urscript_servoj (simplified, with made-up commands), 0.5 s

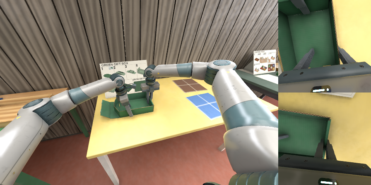R joints 101 41 -108 92 -83 80 -127, 654 -275 27, 0 -2 -100, -7 -100 2, 10. L joints 82 8 -81 83 86 -84 -20, 617 -108 17, -2 -23 -97, -100 6 0, 88. Torso joints 554. Base. Head -17 35. Camera 136 -28 516, 78 -24 -58, -30 -95 0
right: servoj([1.7623, 0.7147, -1.8819, 1.6023, -1.4443, 1.3963, -2.2206])
right: rq_move(235)
left: servoj([1.4356, 0.1361, -1.4182, 1.4413, 1.5030, -1.4654, -0.3480])
left: rq_move(79)
set_torso([0.554])
set_base([0.000, 0.000, 0.0000])
set_head([-0.3037, 0.6116])

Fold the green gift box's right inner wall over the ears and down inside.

right: servoj([1.7495, 0.7292, -1.8726, 1.5974, -1.4326, 1.3796, -2.2393])
right: rq_move(242)
left: servoj([1.4239, 0.1272, -1.4215, 1.4068, 1.5260, -1.4784, -0.3617])
left: rq_move(80)
set_torso([0.552])
set_base([0.000, 0.000, 0.0008])
